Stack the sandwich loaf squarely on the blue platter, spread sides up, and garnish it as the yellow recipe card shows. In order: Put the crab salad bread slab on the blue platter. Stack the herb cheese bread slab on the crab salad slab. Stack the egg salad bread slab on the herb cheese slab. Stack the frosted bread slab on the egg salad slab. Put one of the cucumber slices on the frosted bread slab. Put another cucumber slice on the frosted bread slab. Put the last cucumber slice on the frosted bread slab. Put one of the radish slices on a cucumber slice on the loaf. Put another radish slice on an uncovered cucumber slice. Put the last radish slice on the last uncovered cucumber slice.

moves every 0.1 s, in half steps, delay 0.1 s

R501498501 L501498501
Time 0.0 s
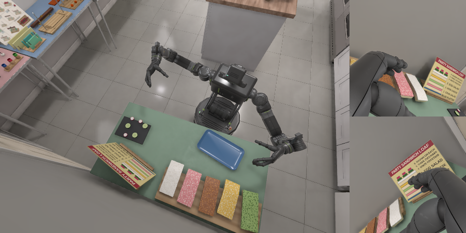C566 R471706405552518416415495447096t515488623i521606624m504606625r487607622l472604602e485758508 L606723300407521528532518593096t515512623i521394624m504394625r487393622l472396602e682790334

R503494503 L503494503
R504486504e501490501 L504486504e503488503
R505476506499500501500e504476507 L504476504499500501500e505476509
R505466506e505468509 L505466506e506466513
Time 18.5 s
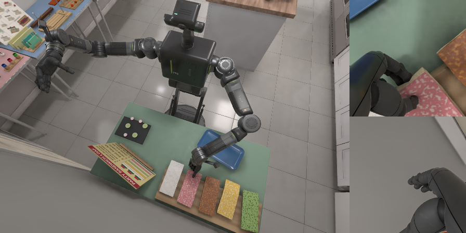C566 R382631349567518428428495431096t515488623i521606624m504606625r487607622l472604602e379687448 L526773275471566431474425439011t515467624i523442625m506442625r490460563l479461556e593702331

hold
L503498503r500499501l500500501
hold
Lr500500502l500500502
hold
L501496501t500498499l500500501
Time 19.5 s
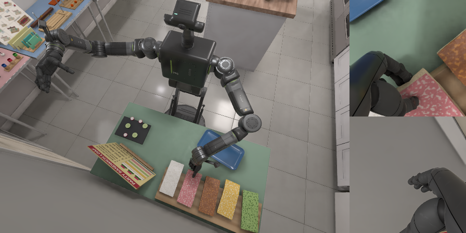C566 R382631349567518428428495431096t515488623i521606624m504606625r487607622l472604602e379687449 L526770275471566431474425439012t515469625i523442626m506442625r491460564l478460558e594701331

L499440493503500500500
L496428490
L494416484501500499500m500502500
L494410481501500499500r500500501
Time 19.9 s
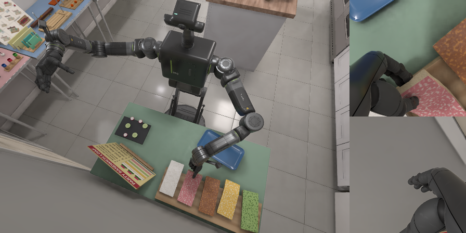C566 R382631349567518428428495431096t515488623i521606624m504606625r487607622l472604602e379687449 L525755272472568432474426438012t515468625i523442626m506442625r491460564l478460559e593695329

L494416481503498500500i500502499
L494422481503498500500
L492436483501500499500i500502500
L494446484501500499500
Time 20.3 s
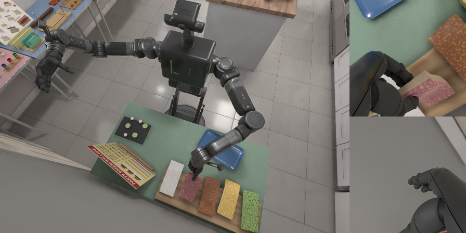C566 R382631349567518428428495431096t515488623i521606624m504606625r487607622l472604602e379687449 L523739268472569433474428436011t515469625i524442625m506443625r491460565l478460559e590688327

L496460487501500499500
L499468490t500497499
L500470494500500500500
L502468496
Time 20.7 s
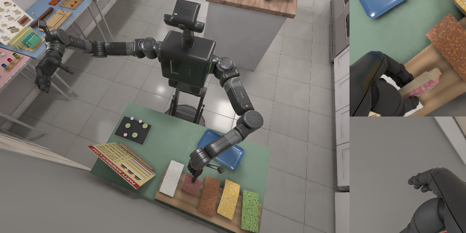C566 R382631349567518428428495431096t515488623i521606624m504606625r487607622l472604602e379687449 L522732265473570434473429435010t515468625i524442626m506442625r491460565l478460559e587685326

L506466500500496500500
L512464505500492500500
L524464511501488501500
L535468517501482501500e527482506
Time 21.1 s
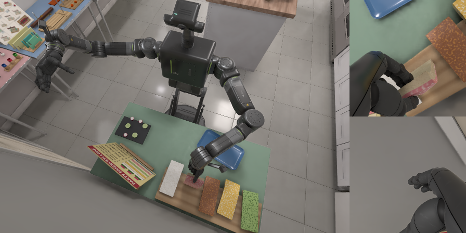C566 R382631349567518428428495431096t515488623i521606624m504606625r487607622l472604602e379687449 L524724266476570433477429433010t515468624i524442626m506442625r491460565l478460559e588682327

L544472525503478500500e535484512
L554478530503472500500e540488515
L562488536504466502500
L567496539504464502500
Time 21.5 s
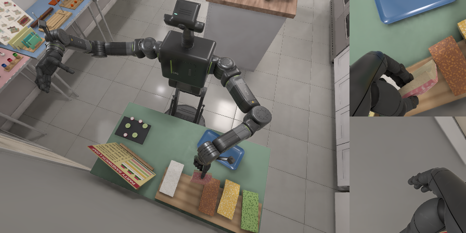C566 R382632349567518428428495431096t515488623i521606624m504606625r487607622l472604602e379687449 L535720272490572431492431429010t515467624i524442626m506442625r491460565l478460559e597680330

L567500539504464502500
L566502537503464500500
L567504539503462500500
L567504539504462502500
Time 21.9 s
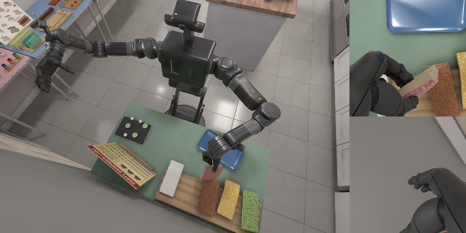C566 R382631349567518428428495431096t515488623i521606624m504606625r487607622l472604602e379687448 L550721280508573432512432428010t515467624i524442626m506442625r491460565l478460559e608681336

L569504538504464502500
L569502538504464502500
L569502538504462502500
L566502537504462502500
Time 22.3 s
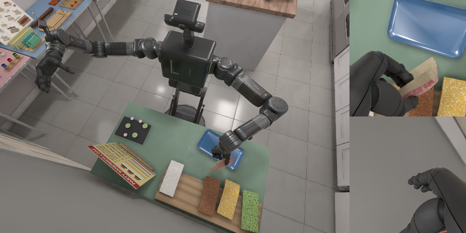C566 R383631349567518428428495431096t515488623i521606624m504606625r487607622l472604602e379687448 L565722288525575439533434432010t515467624i524442626m506442625r491460565l478460559e619681343

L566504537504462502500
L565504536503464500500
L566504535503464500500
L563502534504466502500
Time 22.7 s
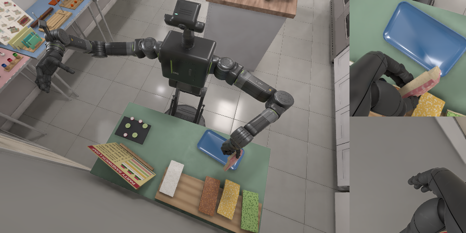C566 R383631349567518428428495431096t515488623i521606624m504606625r487607622l472604602e379687448 L582724298542577452553437444010t515467624i524442626m506442625r491460565l478460559e628682353

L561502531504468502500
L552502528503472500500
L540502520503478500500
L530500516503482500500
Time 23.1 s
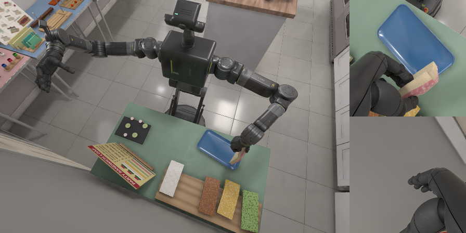C566 R383631349567518428428495431096t515488623i521606624m504606625r487607622l472604602e379687448 L592725303549579462563438453010t515467624i524442626m506442625r491460565l478460559e634682361

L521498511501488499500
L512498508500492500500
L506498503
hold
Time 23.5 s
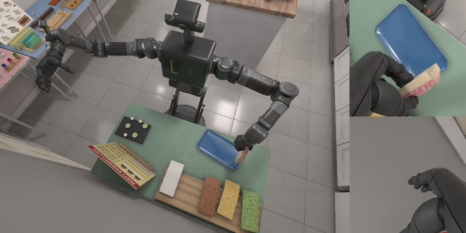C566 R383631349567518428428495431096t515488623i521606624m504606625r487607622l472604602e379687448 L595725305551579466566439457010t515467624i524442626m506442625r491460565l478460559e635682363

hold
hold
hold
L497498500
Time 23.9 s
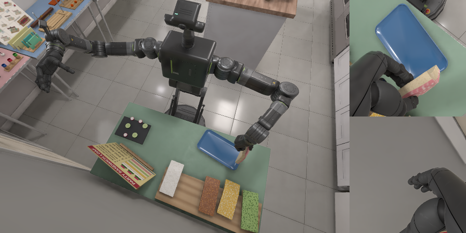C566 R383631349567518428428495431096t515488623i521606624m504606625r487607622l472604602e379687448 L595725305551579466566439457010t515467624i524442626m506442625r491460565l478460559e635682363

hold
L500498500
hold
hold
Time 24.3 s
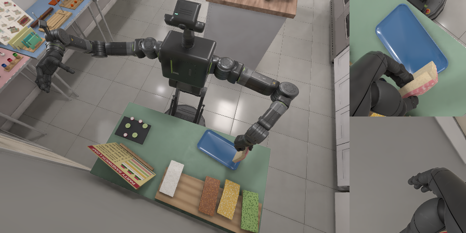C566 R383631349567518428428495431096t515488623i521606624m504606625r487607622l472604602e379687448 L595725305551579466566439457010t515467624i524442626m506442625r491460565l478460559e635682363

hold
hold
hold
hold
